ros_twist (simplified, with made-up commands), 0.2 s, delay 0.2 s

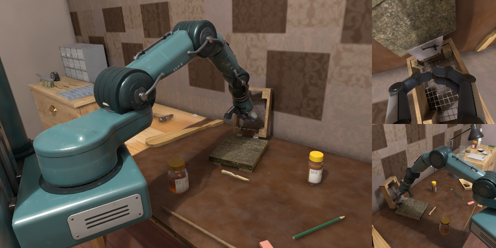R 652 310 110, 43 31 -85, -30 93 20, 1, tips 0 -10 108, 10 4 108, -10 6 109. Camera 77 -469 515, 35 85 -40, 91 -41 -8

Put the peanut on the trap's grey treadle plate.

twist: {linear: {x: 0.006, y: -0.001, z: -0.031}, angular: {x: -0.17, y: 0.22, z: 0.05}}
gripper: {position: 0.000}
thumb: {thumb_x: 0.000, thumb_y: 0.000, thumb_z: 0.000}
index: {index_x: 0.000, index_y: 0.000, index_z: 0.000}
middle: {middle_x: 0.000, middle_y: 0.000, middle_z: 0.000}
